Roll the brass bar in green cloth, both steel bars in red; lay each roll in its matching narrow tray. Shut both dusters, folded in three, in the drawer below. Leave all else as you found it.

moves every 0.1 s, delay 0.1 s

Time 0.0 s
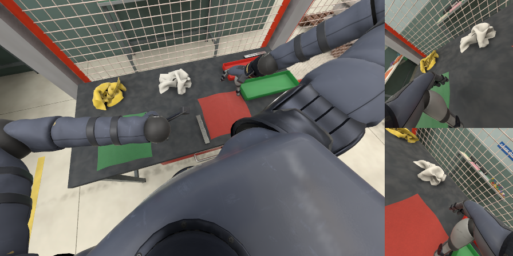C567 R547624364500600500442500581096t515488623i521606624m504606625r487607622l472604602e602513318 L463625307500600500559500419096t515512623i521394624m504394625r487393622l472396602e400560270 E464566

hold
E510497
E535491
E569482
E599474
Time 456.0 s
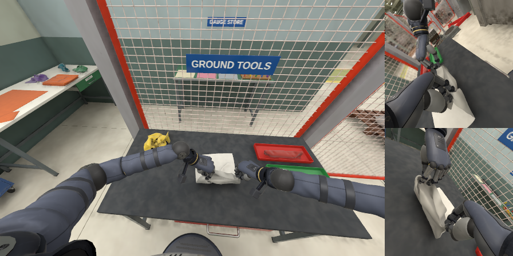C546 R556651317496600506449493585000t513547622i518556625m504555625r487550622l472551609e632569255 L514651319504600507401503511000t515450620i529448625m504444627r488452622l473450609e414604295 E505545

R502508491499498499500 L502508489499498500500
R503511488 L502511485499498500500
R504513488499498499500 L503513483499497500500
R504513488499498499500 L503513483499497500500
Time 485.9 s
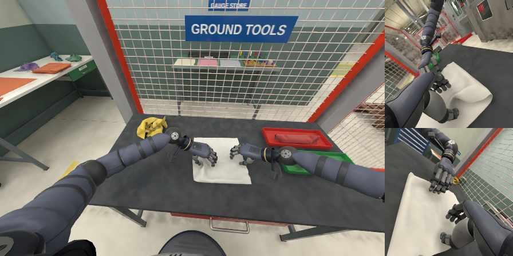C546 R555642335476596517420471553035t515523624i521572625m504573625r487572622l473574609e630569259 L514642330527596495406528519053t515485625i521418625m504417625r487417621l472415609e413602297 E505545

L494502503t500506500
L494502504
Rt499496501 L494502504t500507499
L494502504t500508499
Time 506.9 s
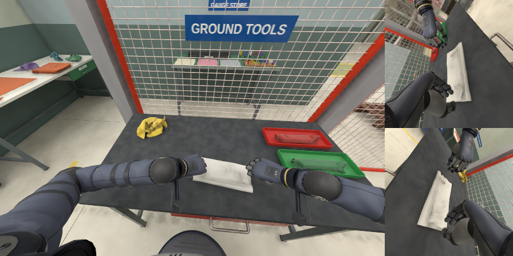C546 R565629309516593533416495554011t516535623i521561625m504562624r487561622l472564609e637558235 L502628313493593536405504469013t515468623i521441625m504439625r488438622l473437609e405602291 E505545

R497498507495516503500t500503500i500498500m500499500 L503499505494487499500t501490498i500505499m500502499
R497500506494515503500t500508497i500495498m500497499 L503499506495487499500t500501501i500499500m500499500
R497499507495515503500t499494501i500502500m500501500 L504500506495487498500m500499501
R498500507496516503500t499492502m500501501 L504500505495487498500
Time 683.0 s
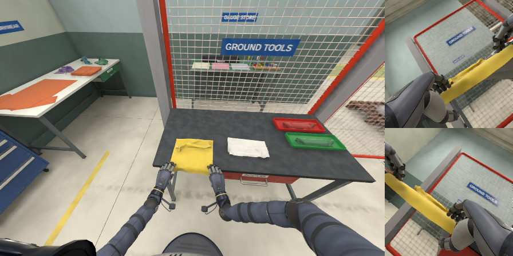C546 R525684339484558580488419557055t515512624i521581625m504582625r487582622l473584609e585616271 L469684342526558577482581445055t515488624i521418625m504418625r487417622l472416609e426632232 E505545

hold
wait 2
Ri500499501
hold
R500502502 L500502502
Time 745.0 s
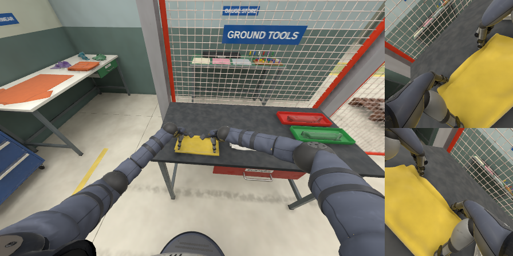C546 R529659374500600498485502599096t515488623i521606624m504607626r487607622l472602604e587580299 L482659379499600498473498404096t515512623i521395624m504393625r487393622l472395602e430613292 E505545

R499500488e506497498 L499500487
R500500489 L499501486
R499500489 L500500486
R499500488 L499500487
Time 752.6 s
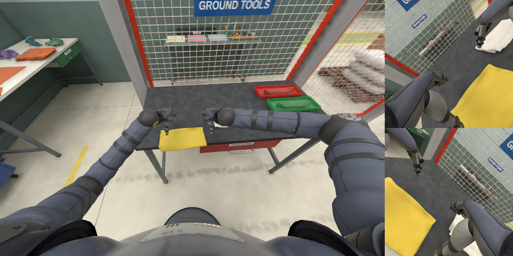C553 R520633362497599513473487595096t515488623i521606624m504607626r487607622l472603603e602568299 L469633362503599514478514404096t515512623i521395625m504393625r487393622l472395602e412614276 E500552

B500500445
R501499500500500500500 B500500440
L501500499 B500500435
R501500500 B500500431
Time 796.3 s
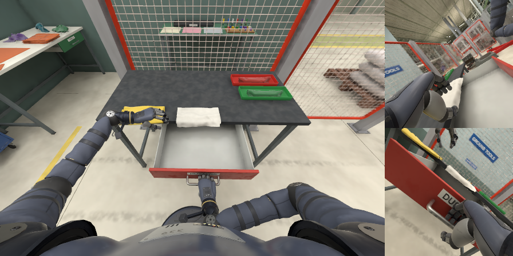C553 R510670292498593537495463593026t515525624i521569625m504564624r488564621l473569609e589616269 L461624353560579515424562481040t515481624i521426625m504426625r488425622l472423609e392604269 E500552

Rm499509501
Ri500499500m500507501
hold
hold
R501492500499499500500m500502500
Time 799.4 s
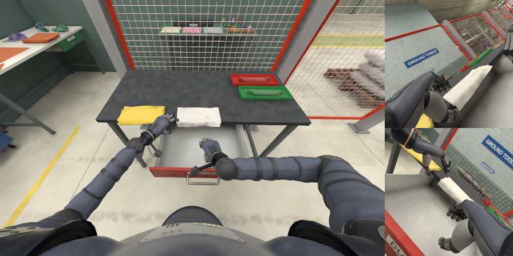C553 R515642325493596527476472593055t515512624i521581625m504582625r488582622l473584609e605594283 L474633359542569559460572444055t515489624i521418625m504418625r488418622l472416609e406622248 E500552

R519502538515499504500 L510511505501487500500e560520481
R518501537515499504500 L509510505501488500500e555513485
R517501537516500504500 L508510505501490500500
R515503537516500505500 L508510506501491500500
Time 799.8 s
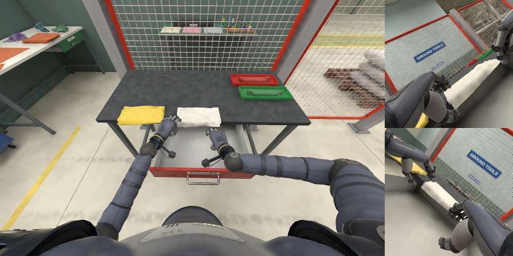C553 R523642343488587548477451584055t515512624i521581625m504582625r488582622l473584609e611592278 L478638362531568566472573438055t515489624i521418625m504418625r488418622l472416609e431631240 E500552

R514504537515500505500 L507510506501492500500
R513504534514500504500e494508499 L507509506501493500500
R510503527512500503500e493507502 L506507504501494500500
R506502518508500502500 L503504503500495500500e515499499
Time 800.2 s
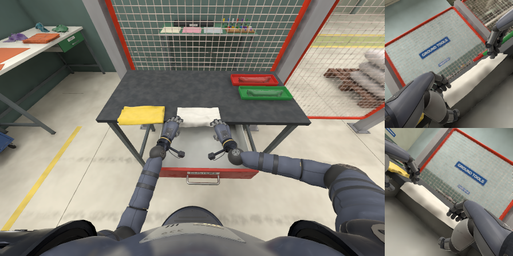C553 R529643360482573566481432570055t515512624i521581625m504582625r488582622l473584609e609595276 L481642364523567571480574436055t515489624i521418625m504418625r488418622l472416609e446631238 E500552

R503501508504501501500 L501502501e505499500
Le501500500
hold
hold
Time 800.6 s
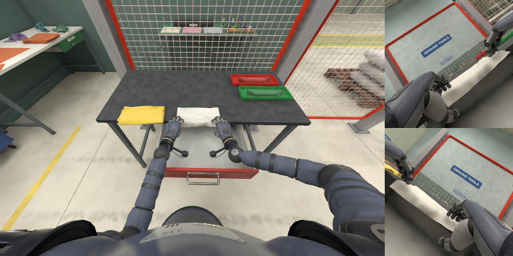C553 R531644365481567571483426565055t515512624i521581625m504582625r488582622l473584609e608597277 L482644365519567572483574435055t515489624i521418625m504418625r488418622l472416609e450631238 E500552

hold
R500499506 L500500506
R500499511 L500500511
R500500513 L500499513
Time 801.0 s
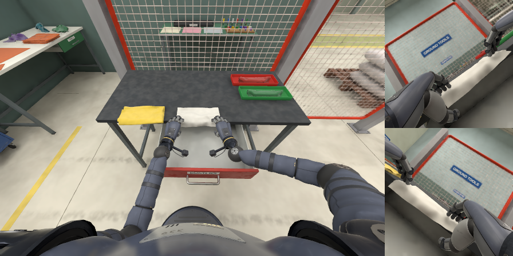C553 R531643367481567572483426565055t515512624i521581625m504582625r488582622l473584609e607597277 L482644367519567572483574435055t515489624i521418625m504418625r488418622l472416609e450631239 E500552

R500501512 L500500512
R500502508 L500501508
R499503504 L500504504e492500506
R500502503 L500503503e492500505
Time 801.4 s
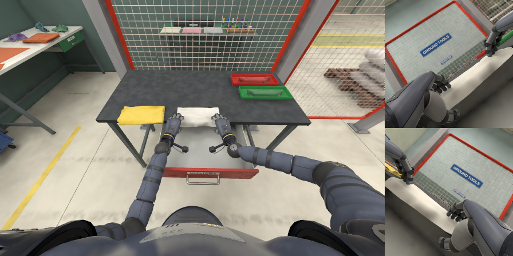C553 R531644371481567571483426565055t515512624i521581625m504582625r488582622l473584609e605598279 L482644371519567571483574435055t515489624i521418625m504418625r488418622l472416609e448631245 E500552

R500501504 L500501504
R500501505 L500501505
R501501505 L500500505
R500500504 L500500504
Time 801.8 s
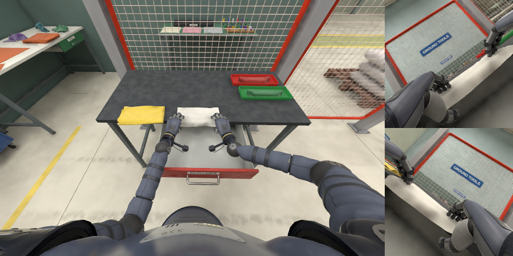C553 R531645373481567571483426565055t515512624i521581625m504582625r488582622l473584609e604598280 L482645373519567572483574435055t515489624i521418625m504418625r488418622l472416609e447631247 E500552

R499499503 L500500503
L500500502
R500500501
hold
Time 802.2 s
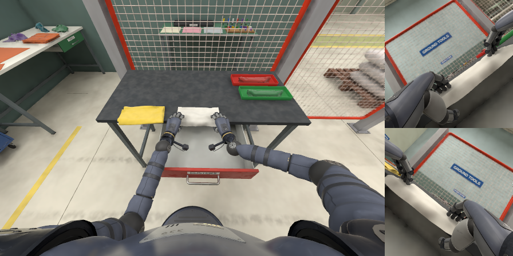C553 R531645374481567571483426565055t515512624i521581625m504582625r488582622l473584609e604598280 L482645374519567572483574435055t515489624i521418625m504418625r488418622l472416609e447630248 E500552

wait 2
R500500501 L500499501
L500499502e494500503
R500499502 L500499503e493499504
R500499503 L499500503e497499503
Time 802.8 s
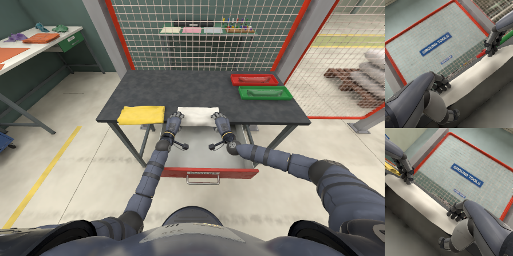C553 R531645375481567571483426565055t515512624i521581625m504582625r488582622l473584609e603598281 L482645375519567572483574435055t515489624i521418625m504418625r488418622l472416609e446630249 E500552

R500500504 L500500503
R500500504 L500500503
R500500503 L500499504
R500500503 L500500504
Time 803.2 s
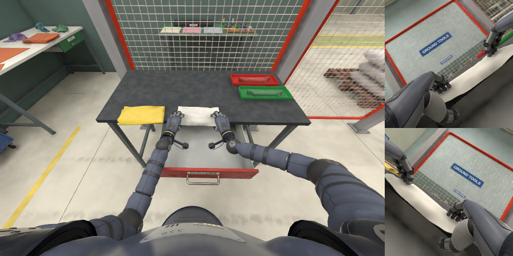C553 R531645376481567571483426565055t515512624i521581625m504582625r488582622l473584609e603598282 L482645377519567572483574435055t515489624i521418625m504418625r488418622l472416609e446630250 E500552

R500500503 L500500503
R500500502
hold
R500500500 L500500500
hold
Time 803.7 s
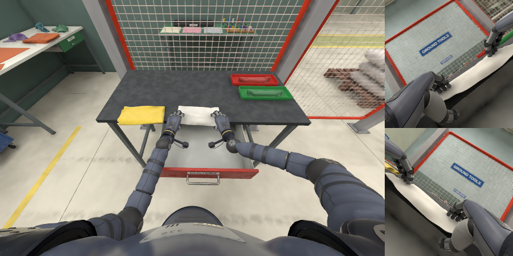C553 R531645377481567572483426565055t515512624i521581625m504582625r488582622l473584609e602598282 L482645378519567572483574435055t515489624i521418625m504418625r488418622l472416609e446630251 E500552

hold
R500499499t500492500i500508500m500508500r500508500l500505500 L500499499t500508500i500492500m500492500r500492500l500492499
R500498497499500500500t500485500i500515500m500515500r500516500l500511498 L500498497t500515500i500485500m500485500r500485500l500487497
R500496495498500499500i500514500 L500497496499500501500
R500495495497500499500r500508499l500507497 L500496495497500501500
R500494495493500498500l499504498 L500494494492500502500e502500498
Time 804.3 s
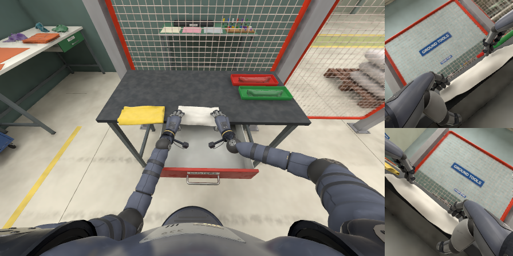C553 R531644376482569570482427566080t515500624i521594625m504594626r488595622l473594607e603597282 L482644377519568571482574435080t515501625i521406626m504405625r487405622l472404607e446630250 E500552

R499492494488501497500 L501492494488500503500e502500502
R499490494486501497500 L500491494486499504500e501499506
R499491494485500496500 L500491493485499504500e497498510
R500491495485500496500 L500490495485499504500e493497516
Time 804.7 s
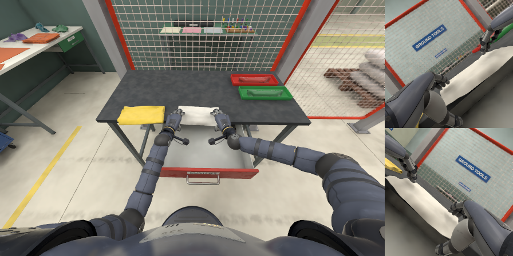C553 R531641373485581557480441579085t515497624i521597625m504596625r488597621l473594607e607588286 L482641373515581557480559422085t515504624i521404625m504403625r487403622l472403606e446630252 E500552

R500491497485501496500 L501490498485499504500e491495522
R499490501485501496500 L500490502485499504500e490492528
R499489505485501497500 L500489505485499503500e490489533
R499489507484502497500 L501489508485499503500e491485537
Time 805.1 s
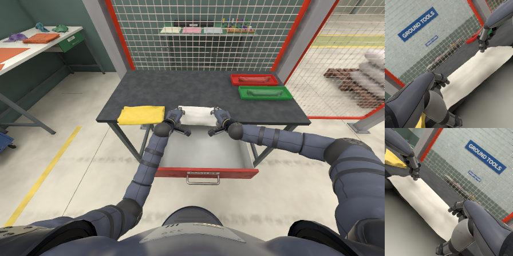C553 R531637372491592537478462590085t515497624i521597625m504596625r488597621l473594607e607577293 L482637372509592537478538410085t515504624i521404625m504403625r487403622l472403606e442626264 E500552

R499489509484502496500 L501489511485499504500e492482540
R499491511485501497500 L501491513485499504500e493478541
R500493514485501497500 L500493516486499503500e495475540
R500495519486501497500 L500495521487499503500e497471540
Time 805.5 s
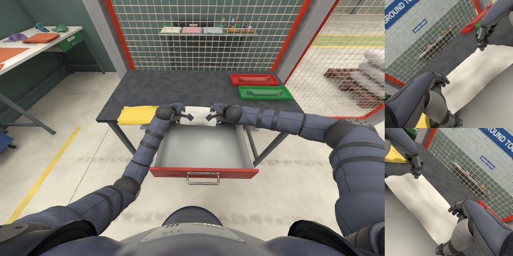C553 R531633375496598518479482596085t515497624i521597625m504596625r488597621l473594607e603568299 L482633375504598518478518404085t515504624i521404625m504403625r487403622l472403606e440620278 E500552

R499498523488501497500 L501498527488500503500e499467541
R499501531489501498500 L501501536489500502500e506460542
R500502535490500498500 L500502541490500502500e516456540
R500504527493500499500 L501503532493500501500
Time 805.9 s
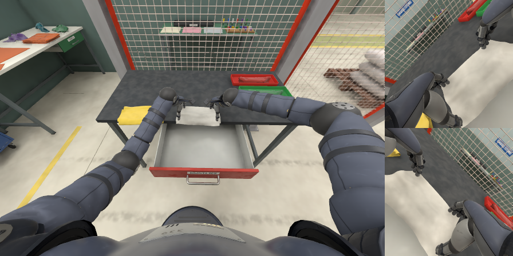C553 R531633387501600496480504598085t515497624i521597625m504596625r488597621l473594607e588562310 L482633389499600496479496402085t515504624i521404625m504403625r487403622l472403606e443600300 E500552

R500506517497500499500 L501505519497500500500
R500506508499500499500 L501506509500500500500
R500505503 L500505503
L500504501
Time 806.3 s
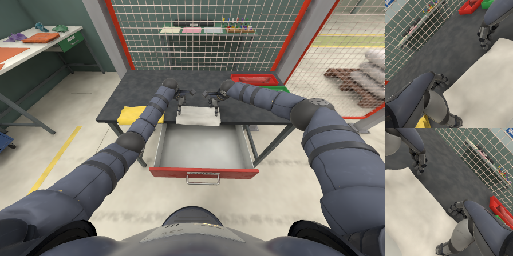C553 R531635393502600490479510597085t515497624i521597625m504596625r488597621l473594607e581564312 L482635397498600491479491403085t515504624i521404625m504403625r487403622l472403606e446593305 E500552

hold
hold
hold
hold
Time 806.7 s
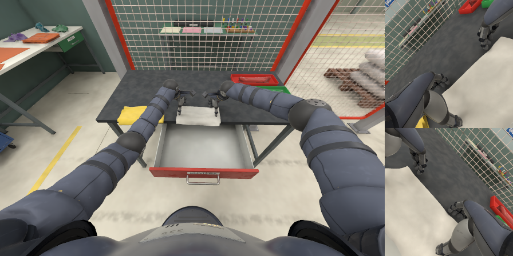C553 R531636393502600491479510597085t515497624i521597625m504596625r488597621l473594607e581564312 L482636397498600491479491403085t515504624i521404625m504403625r487403622l472403606e446593304 E500552

hold
R500502501 L499502500
R500505502 L500504500
R499506502 L500505499
R499504501 L500505499
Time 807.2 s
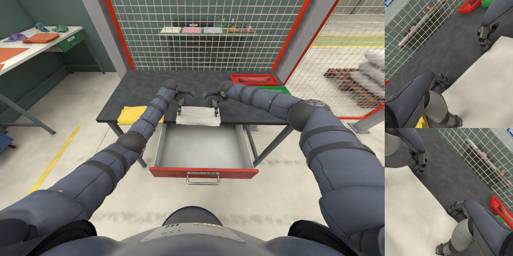C553 R531637394502600491479510597085t515497624i521597625m504596625r488597621l473594607e581565312 L482637397498600492479491403085t515504624i521404625m504403625r487403622l472403606e446594304 E500552

R500503499502500501500 L500504498502500500500
R501502498503500501500 L500502496503500500500
R501501497503500500500 L500501495503500499500
R500501496502500500500 L500500495
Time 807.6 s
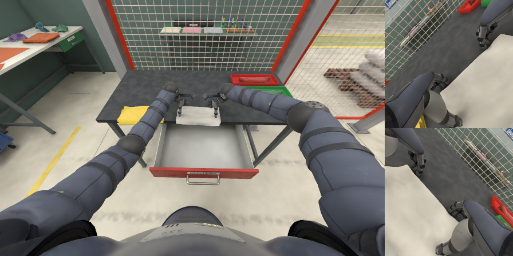C553 R531638394501600493479507598085t515497624i521597625m504597625r488597621l473594607e582566311 L482639396498600494479494402085t515504624i521404625m504403625r487403622l472403606e446596302 E500552

Re504498498 L500500495501500500500
R500500498 L500500495
R500500497 L500500496
R500500497 L500500496
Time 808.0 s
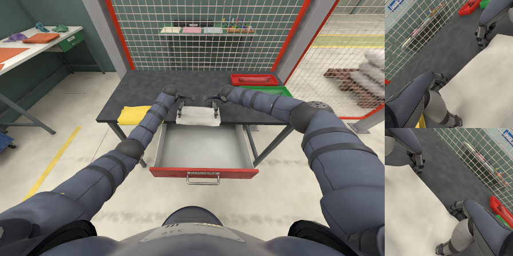C553 R531639393501600495479505598085t515497624i521597625m504597625r488597621l473594607e583566311 L482639394499600496479496402085t515504624i521404625m504403625r487403622l472403606e444599300 E500552

R500500498 L499501495
R500500498 L499500494
R500500497 L500500495
R500500497 L500500495
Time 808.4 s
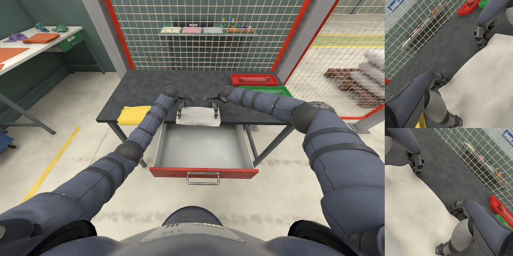C553 R531639392501600495479505598085t515497624i521597625m504597625r488597621l473594607e584566310 L482639392499600496479496402085t515504624i521404625m504403625r487403622l472403606e443602298 E500552

L500500495
R500500499
R500500499 L500500499
hold
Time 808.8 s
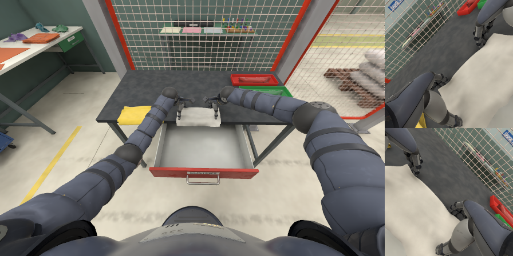C553 R531639391501600495479505598085t515497624i521597625m504597625r488597621l473594607e585566310 L482639390499600496479496402085t515504624i521404625m504403625r487403622l472403606e442603298 E500552

hold
Rm501500500
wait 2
R500500499 L501500498
R500500498
R500500498m499500500 L500500497
R500500498 L499500496
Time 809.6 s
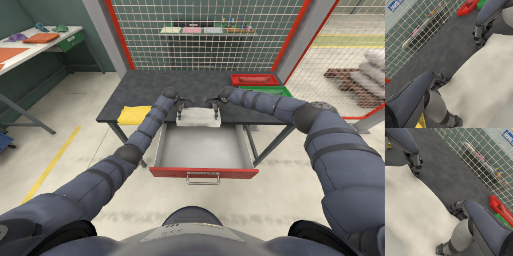C553 R531639390501600495479505598085t515497624i521597625m505597625r488597621l473594607e585565310 L482639390499600496479496402085t515504624i521404625m504403625r487403622l472403606e442603297 E500552

R500500498 L500500497
R500500498 L500500498
hold
hold
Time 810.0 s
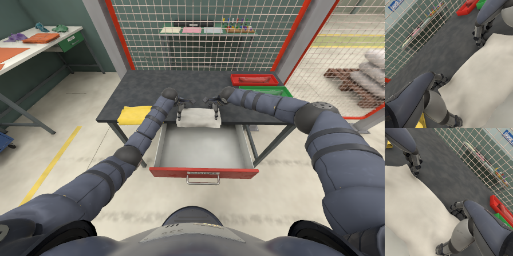C553 R531639390501600495479505598085t515497624i521597625m504597625r488597621l473594607e586565310 L482639389499600496479496402085t515504624i521404625m504403625r487403622l472403606e442604296 E500552

hold
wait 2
R500498500 L500498500
R500497501 L500496501
R500494501 L500494501
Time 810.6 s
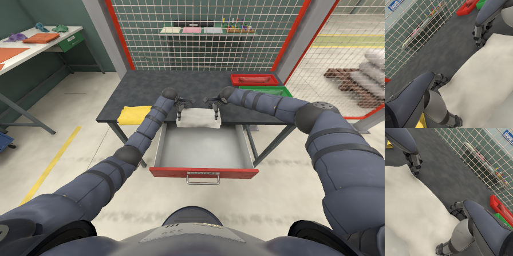C553 R531638390501600495479505598085t515497624i521597625m504597625r488597621l473594607e586565310 L482638389499600496479496402085t515504624i521404625m504403625r487403622l472403606e442604297 E500552

R499492499 L500492500
R500490495503500501500 L500490497503500499500e492501499
R500489492506500501500 L499489494505500499500e486506494
R500490491505500501500e514493495 L499490491505500499500e486507493
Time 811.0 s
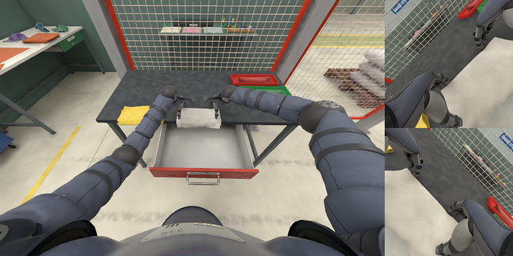C553 R531634388500600500479501598085t515497624i521597625m504597625r488597621l473594607e590563308 L482634388500600500479500402085t515504624i521404625m504403625r487403622l472403606e438604296 E500552

R500492491503500501500 L500492491504500499500e488505494
R500495495502500501500 L500496495
hold
hold
